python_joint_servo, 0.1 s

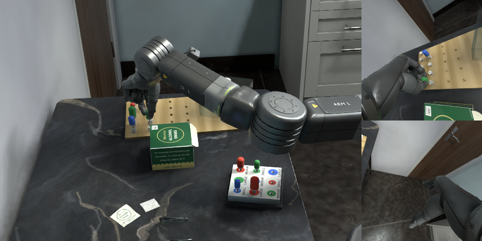R joints 152 39 -82 98 -89 97 -120, 565 -148 236, 0 0 -100, 100 0 0, 96, tips 15 -12 123, 21 106 124, 4 106 125, -13 107 122, -28 104 102. L joints 131 51 -93 62 108 -69 -25, 718 353 66, 0 3 -100, -81 59 1, 6, tips 15 -36 124, 24 -59 125, 6 -57 125, -10 -40 62, -21 -39 57. Torso joints 43. Camera 63 1330 796, 42 -73 -55, -88 -47 -5
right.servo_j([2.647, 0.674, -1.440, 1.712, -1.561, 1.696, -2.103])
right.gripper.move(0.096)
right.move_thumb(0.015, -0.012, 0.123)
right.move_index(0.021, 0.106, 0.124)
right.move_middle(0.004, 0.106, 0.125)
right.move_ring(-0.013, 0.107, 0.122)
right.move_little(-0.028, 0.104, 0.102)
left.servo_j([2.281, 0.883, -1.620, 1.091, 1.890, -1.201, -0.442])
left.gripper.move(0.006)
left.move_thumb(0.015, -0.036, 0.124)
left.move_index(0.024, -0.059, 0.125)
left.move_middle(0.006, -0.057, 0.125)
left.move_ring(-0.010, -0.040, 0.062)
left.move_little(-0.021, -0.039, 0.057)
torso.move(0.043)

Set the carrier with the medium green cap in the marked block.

left.servo_j([2.324, 0.889, -1.594, 1.084, 1.896, -1.268, -0.453])
left.gripper.move(0.000)
left.move_thumb(0.016, -0.047, 0.120)
left.move_index(0.023, -0.053, 0.123)
left.move_middle(0.006, -0.051, 0.122)
left.move_ring(-0.010, -0.040, 0.060)
left.move_little(-0.020, -0.040, 0.055)
